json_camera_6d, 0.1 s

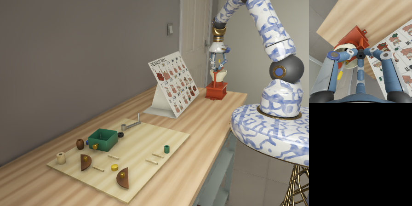R 359 -206 1324, 3 92 39, -99 -2 14, 20, tips 0 -17 145, 15 9 145, -16 10 146. Base. Camera 475, -2 -94 -35
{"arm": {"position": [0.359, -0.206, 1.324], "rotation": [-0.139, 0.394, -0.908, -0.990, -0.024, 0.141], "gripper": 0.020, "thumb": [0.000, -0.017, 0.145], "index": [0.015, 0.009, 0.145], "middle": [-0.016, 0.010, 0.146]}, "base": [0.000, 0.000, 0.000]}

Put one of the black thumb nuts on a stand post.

{"arm": {"position": [0.357, -0.204, 1.324], "rotation": [-0.537, 0.344, -0.770, -0.843, -0.185, 0.506], "gripper": 0.005, "thumb": [-0.001, -0.007, 0.141], "index": [0.002, 0.003, 0.139], "middle": [-0.001, 0.001, 0.137]}, "base": [0.000, 0.000, 0.000]}
